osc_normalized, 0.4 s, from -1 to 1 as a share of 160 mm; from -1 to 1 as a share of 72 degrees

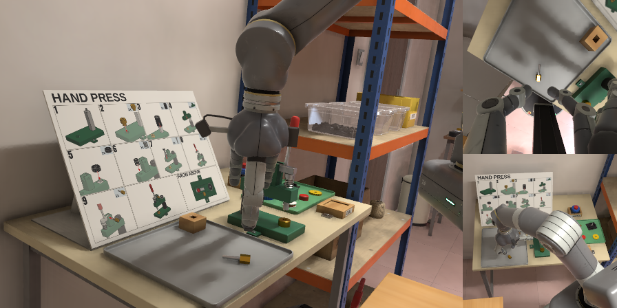R 510 131 101, 0 -4 -100, 5 -100 4, 29, tips 0 -28 176, 30 124 157, 0 25 178, -30 125 157. Camera 508 816 343, 6 -98 -21, -99 -8 9

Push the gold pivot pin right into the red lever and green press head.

[0.000, 0.000, 0.002, 0.000, 0.000, 0.000, 0.07, 0.000, -0.192, 0.039, 0.000, 0.000, 0.000, 0.000, 0.194, 0.031, 0.000, 0.000, 0.000]
